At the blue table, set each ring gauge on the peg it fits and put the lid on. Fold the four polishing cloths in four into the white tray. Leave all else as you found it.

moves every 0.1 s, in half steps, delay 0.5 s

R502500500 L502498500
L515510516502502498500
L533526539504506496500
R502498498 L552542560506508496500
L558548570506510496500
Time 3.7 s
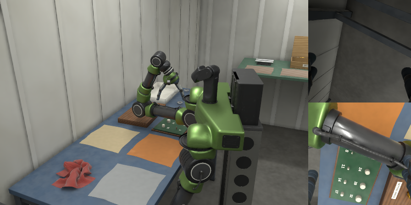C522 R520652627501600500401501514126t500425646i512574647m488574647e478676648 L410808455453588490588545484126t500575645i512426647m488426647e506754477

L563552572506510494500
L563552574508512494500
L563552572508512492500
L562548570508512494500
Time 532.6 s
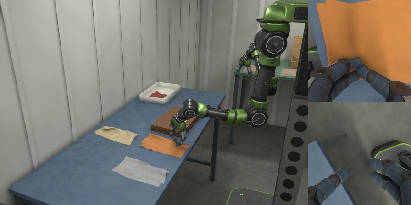C522 R666665767501600499574499432030t500476646i512523647m488523647e680660686 L528704589502600499418502558000t500504644i512495646m488495646e627659581

Lt500483490i500514493m500514493
Lt500484491
hold
hold
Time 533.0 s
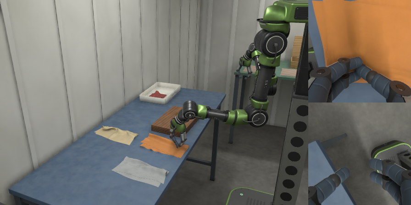C522 R666665767501600499574499432030t500476646i512523647m488523647e680660686 L528706589501600499418502558000t500504643i512496646m488496646e627660581

L510502496
L516502493
L522502489
L526502489
L526502487
L526502489
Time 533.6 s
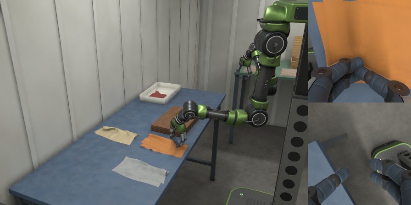C522 R666665767501600499574498432030t500476646i512523647m488523647e680660686 L528707589501600499418502558000t500500642i512497645m488497645e627660581

L526502489
L526502489
L526502487
L526502487
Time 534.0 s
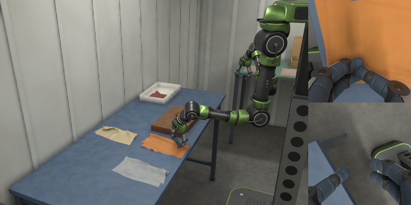C522 R666665767501600499574499432030t500476646i512523647m488523647e680660686 L530707587501600499418502558000t500500642i512498645m488498645e630660581

L526502489
L524502489
L518502491
hold
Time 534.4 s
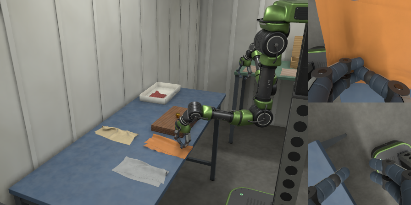C522 R666665767501600499574498432030t500476646i512523647m488523647e680660686 L534707586501600499418502558000t500500642i512498645m488498645e634660581

hold
hold
hold
L502488498
